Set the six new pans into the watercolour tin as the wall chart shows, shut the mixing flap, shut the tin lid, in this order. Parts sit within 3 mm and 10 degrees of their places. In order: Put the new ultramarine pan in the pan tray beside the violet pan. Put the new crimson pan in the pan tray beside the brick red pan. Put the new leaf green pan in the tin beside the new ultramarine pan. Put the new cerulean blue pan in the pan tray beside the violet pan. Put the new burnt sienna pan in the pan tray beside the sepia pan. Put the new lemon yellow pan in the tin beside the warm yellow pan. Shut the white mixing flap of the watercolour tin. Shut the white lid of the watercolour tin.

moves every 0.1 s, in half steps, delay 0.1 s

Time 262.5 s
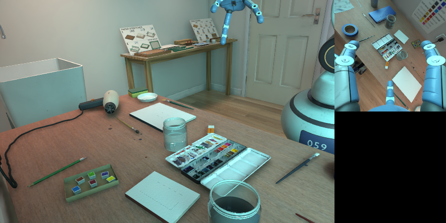C523 R550509447478567429409512539142t500418647i571541647m429541647e617441428

hold
R500504500
R500516500e499516498
R498534500e495534495
R500546500e493544494
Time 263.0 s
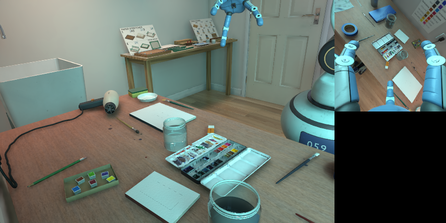C523 R550511447478567429409512539142t500418647i571541647m429541647e617442428

R500550498e491544494
R499548498e491544494
R498540500e492544492
R500538500e492544490
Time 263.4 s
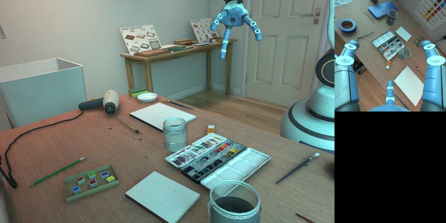C523 R550523446478567429409512539142t500418647i571541647m429541647e615452427

R500540500e492546490
R500540500e490548489
R501534502e490548489
R501522502e494540490
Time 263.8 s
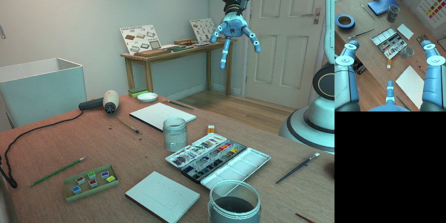C523 R550531447478567429409512539142t500418647i571541647m429541647e613462424

hold
hold
hold
R500502500
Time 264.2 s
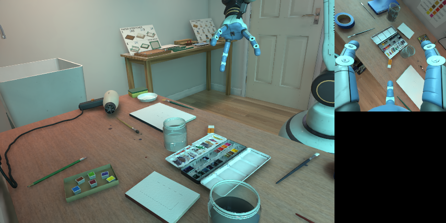C523 R550533447478567429409512539142t500418647i571541647m429541647e613467423

hold
B501499498
B507495486
B516489469
B523484453
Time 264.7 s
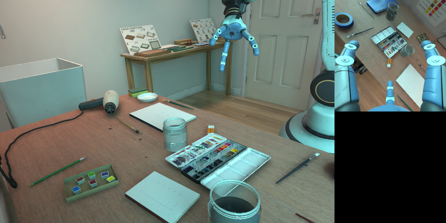C523 R549533449476567430410511542142t500418647i571541647m429541647e611467423

B527481446
B526481448
B521485459
B511492477
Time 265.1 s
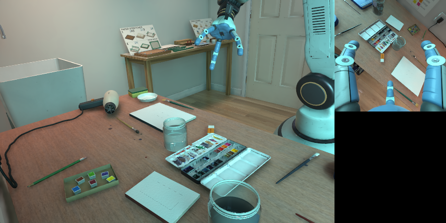C523 R539533457466567434417512555142t500418647i571541647m429541647e598467423

hold
hold
hold
hold
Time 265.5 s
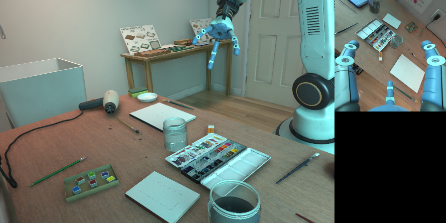C523 R538533459464567435419512557142t500418647i571541647m429541647e594467423

hold
hold
R485516500508492500500t500512500i490494500m510494500
R468534498519482499500
R453550497527474499500t500510499i491495499m509495499
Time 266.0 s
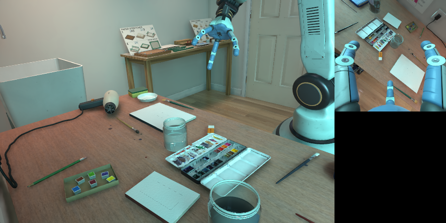C523 R537534459466568436417510555141t500422647i568539647m432539647e594467423

R444558494532468502500t500507499i491495499m509495499
R434560492536464505500t500506500i490495500m510495500
R429560486538462505500t500505500i490494500m510494500
R424558481537460509500t500506500i489494500m511494500
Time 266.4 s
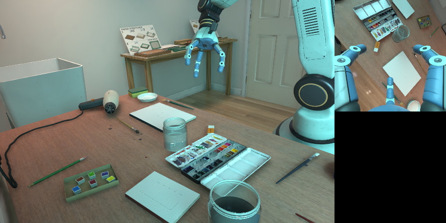C523 R525547458479582447406499535111t500435646i554531647m446531647e589468426

R421554476534458511500t500507500i490494500m510494500
R419550469534456513500t500508500i490494500m510494500
R419544463533456517500t500509500i490494500m510494500
R419540453531456518500t500509500i490494500m510494500
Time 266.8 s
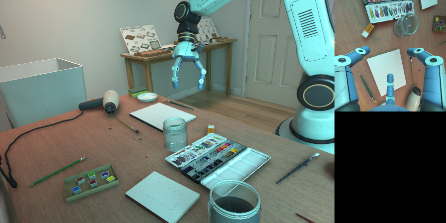C523 R511558454488592462401489506090t500442647i543525647m456525647e581471426

R419534447528456519500t500509500i490494500m510494500
R417530438528456521500t500511500i490494500m510494500
R420528433525458523500t500512500i489494500m511494500
R424522425523458522500t500512500i489494500m511494500
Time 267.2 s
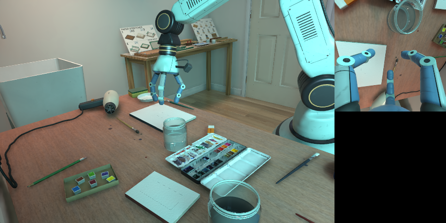C523 R490568442484597481409478464060t500455647i530517647m470517647e575474423

R429518422521460522500t500512500i489494500m511494500
R434514418517460523500t500512500i495497500m505497500
R439510413515462522500t500512500i495497500m505497500
R443508407515464522500t500509500i499499500m501499500
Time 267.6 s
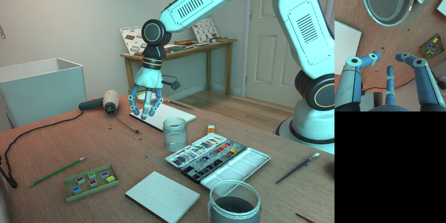C523 R474572426473596490429473434032t500471647i518511647m482511647e570477418

R449506407513464522500t500507497i488493495m512493495
R454502404511464523500t500504500i499499500m501499500
R460500403509466523500t500508497i490494495m510494495
R468498407509470521500t500501502i504502502m496502502
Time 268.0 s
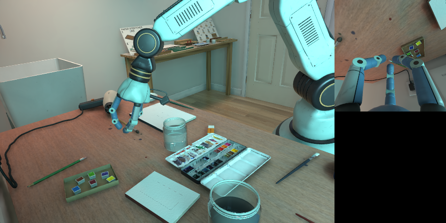C523 R462573405461591491455472415014t500481645i511507645m488507645e566480412

R474498415508474518500
R482498432504480516500t500497502
R487496445501484511500t500499500
R491496461502488509500
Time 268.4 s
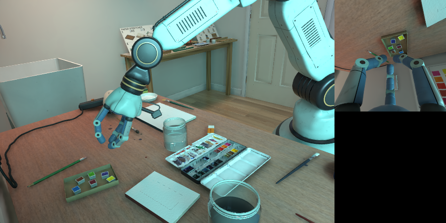C523 R456573386451586487477473407018t500482647i514508646m486508646e565482407

R494498474500492506500
hold
R501500496
R500500500
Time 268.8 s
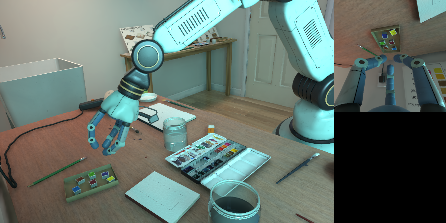C523 R454572380448584485484473405019t500482647i515509647m485509647e564483406

hold
R500506502500498500500t500501499i499499499m502499499
R491536510503496497500t500501500i499500500m501500500
R485566519503494495500
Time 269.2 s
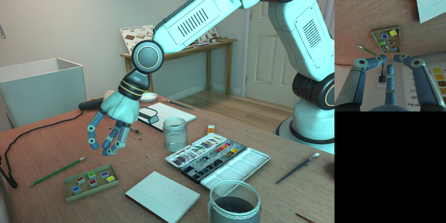C523 R454573380448584484485473405018t500483646i515508646m485508646e564483406

R483568518501494494500
R488550514501496494500
R496526507501498496500
R500508502
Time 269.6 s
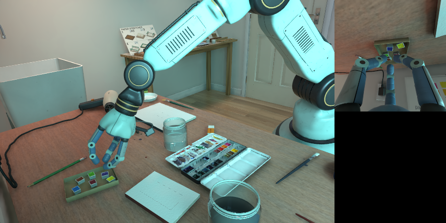C523 R451586384453587484487475404018t500483647i514509647m486509647e556489406

hold
hold
R497512497
R493522496
R494524499
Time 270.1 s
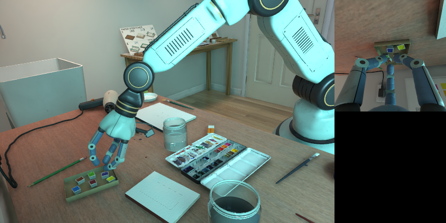C523 R451588384453587484487475404018t500483647i514509647m486509647e555490406

R498520500
R500514500
R500510500
hold
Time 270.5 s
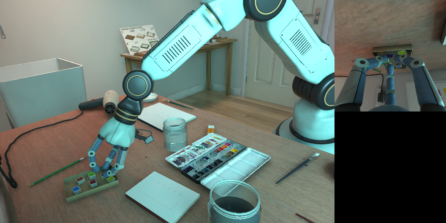C523 R450592383453587484487475404018t500483647i514509647m486509647e553492405

hold
hold
Rt500505500i496497500m504497500
hold
Rt500505500i496497500m505497500
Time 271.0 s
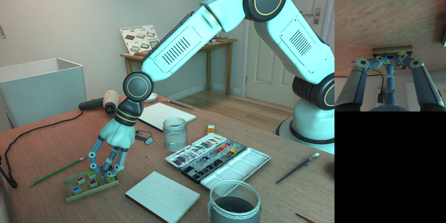C523 R450593383453587484487475404013t500486647i513507647m487507647e553492405

Rt500503499i496498498m504498498
Rt500504498i494496497m506497497
hold
Ri495496497
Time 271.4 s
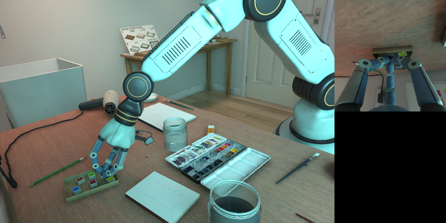C523 R450593383453587484487475404005t500488647i509507646m493504645e553492405

R500498500
R500494500
R500488500
R500482500
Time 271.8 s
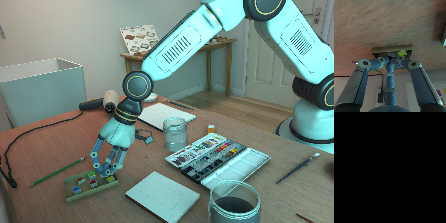C523 R450592383453587484487475404004t500488646i508507646m494503644e553492405

R500474500
R500474500
R500478500
R500484500
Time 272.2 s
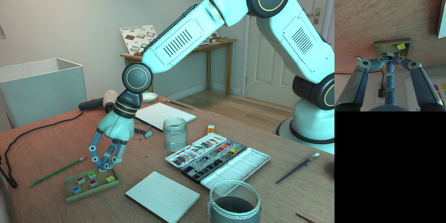C523 R450587383453587484487475404004t500488646i508508646m494503644e555490406

R500492500
hold
hold
R512490501499508498500
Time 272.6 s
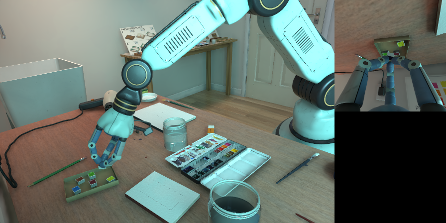C523 R450585383453587484487475404004t500488646i508508646m494503644e556490406

R526480502497516495500
R544474505498522493500
R560474507496526493500
R574478508491530496500
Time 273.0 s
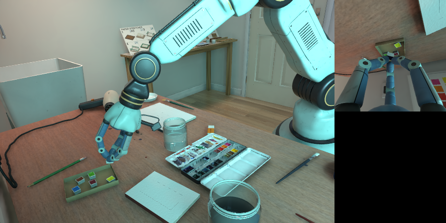C523 R457581384454588488474474407004t500488646i508508646m494503644e561486406

R582482510486532497500
R586488511484534496500
R586494511485532494500
R588498512488532491500
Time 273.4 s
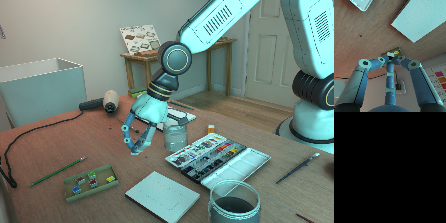C523 R476577387453588490452466420004t500488646i508508646m494503644e575476407

R584500511491532487500
R580504510496532484500
R574508508500530482500
R566510506507530479500
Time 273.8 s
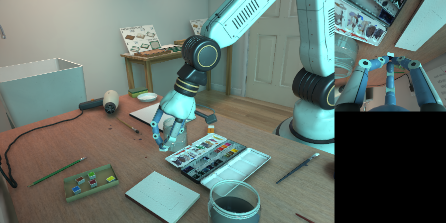C523 R494578389460591496431467435004t500488646i508508646m494503644e587471410

R561510505512530478500
R552512505516528479500
R549514504517526480500
R540516504517522482500
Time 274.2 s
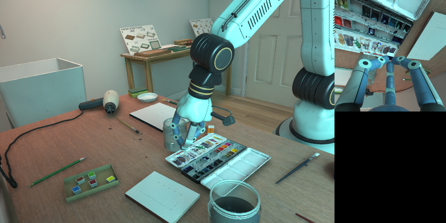C523 R507580391475596512415484450004t500488646i508508646m494503644e590470410

R534516502516520485500
R527516500513516489500
R520514501510512492500
R512510501507510496500
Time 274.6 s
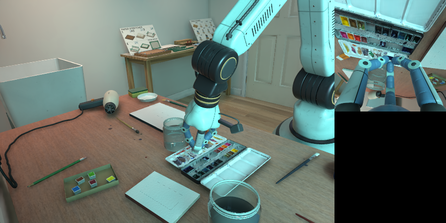C523 R515584391486596525408497461004t500488646i508508646m494503644e587471407

R506508501505506497500
R504504501
R502502499
hold
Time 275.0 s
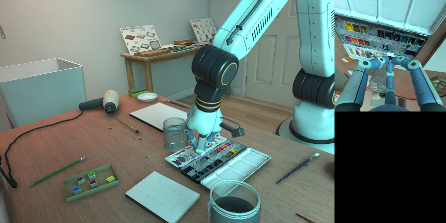C523 R516585392489595528407500465004t500488646i508508646m494503644e585472406

hold
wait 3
R500510498498498500500
R500520498496494499500
R500522498
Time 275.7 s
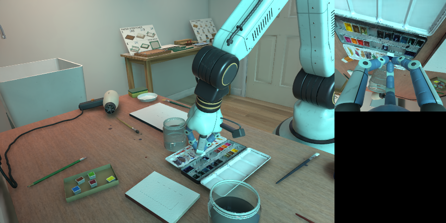C523 R516586391489595528407500464004t500488646i508508646m494503644e585473405

R500518498
R500514500
R500510500
R500506500501500502500
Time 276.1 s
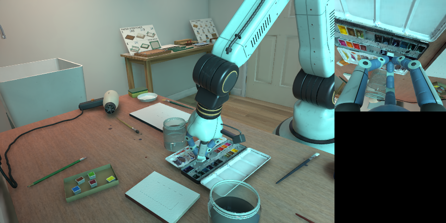C523 R517590391489596526407500462004t500488646i508508646m494503644e583473405

R500504500503500505500
R502504499510500509500
R505506497519500515500
R505506495519500515500
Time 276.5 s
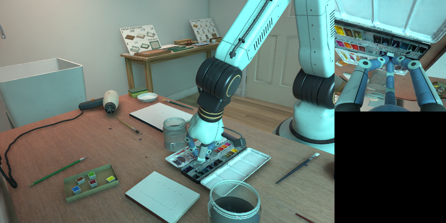C523 R517591391485594530408498462004t500488646i508508646m494503644e583474404

R503504495514500512500
R501502496506500508500
hold
hold
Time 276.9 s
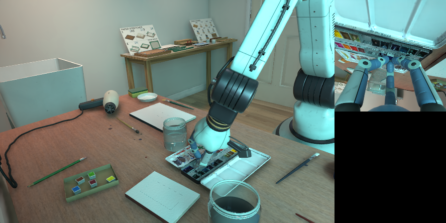C523 R517592390477589540408493461004t500488646i508508646m494503644e582475401

R500498502
R498496501t500502499i500497499m498501501
R498494501t500497500i504499500m494504502
R500490500t500494500i507501500m491505502
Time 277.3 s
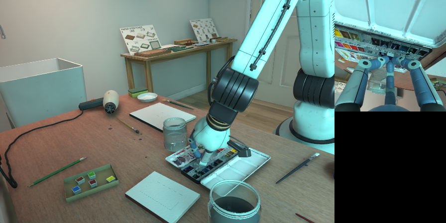C523 R517591391477589539408493461005t500488646i508507646m493504645e583474401

R500484500i507502500m492505501
R498476500i505502501m495503501
R484466498491500504500i502501501
R467460494481500510500
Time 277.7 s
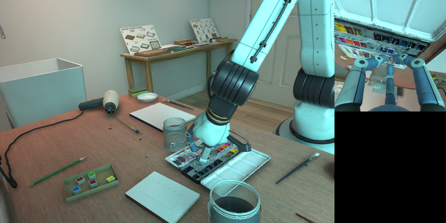C523 R516587390476589539408492461019t500482646i515509646m485509646e584473403

R454462493474498514500
R447466491471498516500
R439472489469498517500
R433476487469498517500
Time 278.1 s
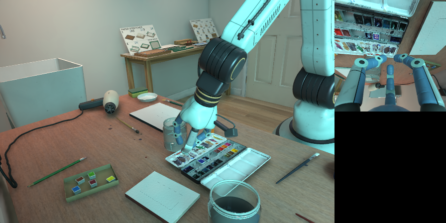C523 R505579388467592520410476464020t500482646i516509647m485509647e589471407

R423480487469498517500
R411486484471500517500
R402492480480502514500
R401498477492504508500
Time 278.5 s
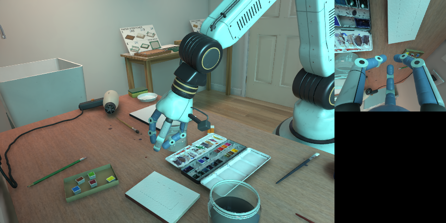C523 R487575384456590500414458471020t500482646i516509647m485509647e586471408

R399504477503508503500
R399510477515510498500
R405518476524512494500
R415522477529512491500
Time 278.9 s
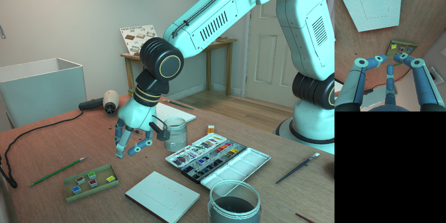C523 R465576379456590508412460474020t500482646i516509647m484509647e569481402

R429524480527512492500
R440526485524510494500
R451526488522508495500
R462526488517508496500
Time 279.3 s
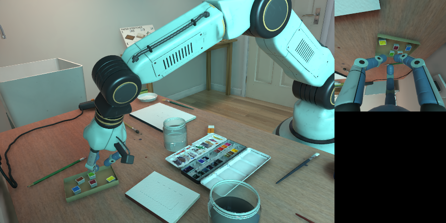C523 R450582376464589529408471475020t500482646i516509647m484509647e551500393

R473522491513506497500
R483518496
R492510498502500500500
hold
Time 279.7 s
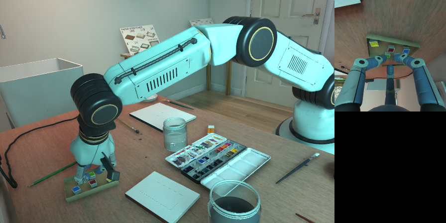C523 R445587375468587537406475476020t500482646i516509647m484509647e543515388

hold
hold
R495512503
R490522506
R493524504
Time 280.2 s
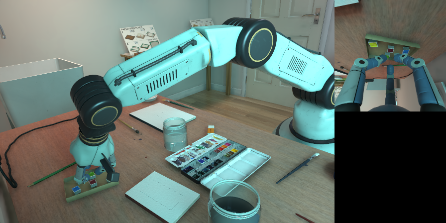C523 R445588375467587537406475476020t500482646i516509647m484509647e542516388

R498520501
R500514500
R500510500
hold
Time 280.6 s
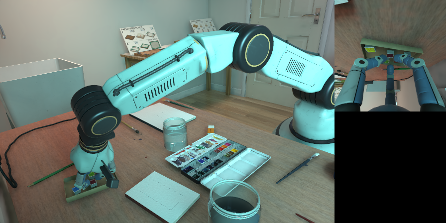C523 R444592376467587537406475476020t500482646i516509647m484509647e541518388

R500502500
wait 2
Rt500505500i495498500m505497500
hold
Rt500505500i495497500m505497500
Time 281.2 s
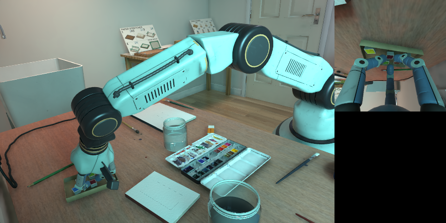C523 R444593376467587537406475476018t500483646i515508647m485509647e541518388

Rt500501500i498498499m502499499
Rt500504498i494496497m506496497
Rt500503499i495497498m505497498
Ri496497498
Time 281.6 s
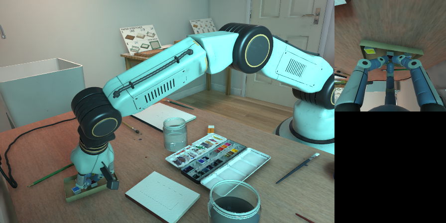C523 R444593376467587537406475476008t500487646i510506646m491505646e541518388

R500498500
R500496500
R500492500
R500486500
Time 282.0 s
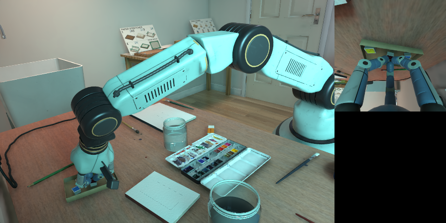C523 R444592376467587537406475476004t500487647i508507646m494503645e541518388

R500478500
R500472500
R500474500
R500480500
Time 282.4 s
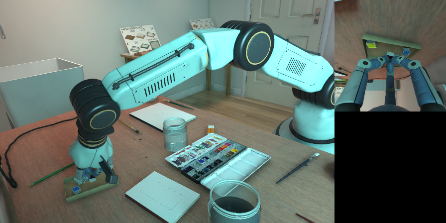C523 R444588376467587537406475476004t500487647i508507646m494503645e542516389

R500490500
hold
R500500500
hold
R502498500
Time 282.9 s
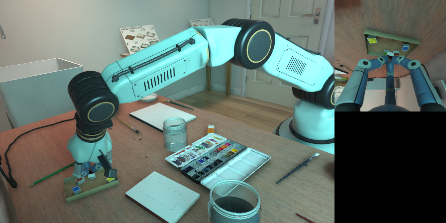C523 R443585376467587537406475476004t500487647i508507646m494503645e542516389

R515490506494498500500
R531480510487494503500t500504498m501500499
R546474516480492507500i497496498
R557478520473490508500
